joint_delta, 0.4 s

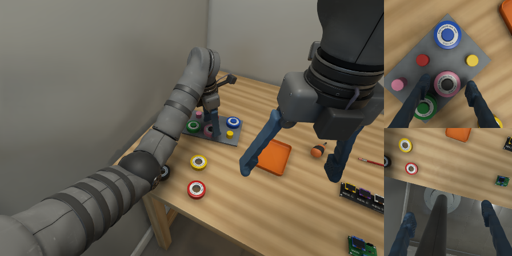R joints 108 34 -75 127 -106 124 -133, 327 -94 293, 0 0 -100, 13 -99 0, 124. L joints 51 -6 -15 68 139 144 84, 656 64 49, 8 -15 -98, -87 -50 0, 68. Camera 100 17 580, 70 15 -70, 21 -98 0

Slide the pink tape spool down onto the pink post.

L484489518494497467507500
